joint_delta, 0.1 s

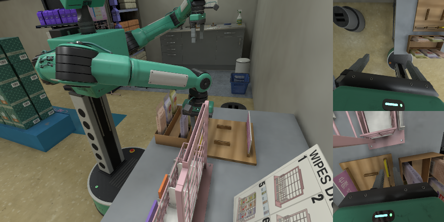R joints 102 19 -116 81 -74 70 -44, 664 -86 123, 0 0 -100, -98 -17 0, 26. L joints 121 63 -93 108 -69 108 -132, 497 351 393, 0 0 -100, 0 -100 0, 110. Torso joints 640. Base. Camera 875 -636 562, -46 72 -51, 87 49 -9

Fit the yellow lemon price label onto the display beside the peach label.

R480466487471496477502503 L501499501500501501501500 T499 B500500500
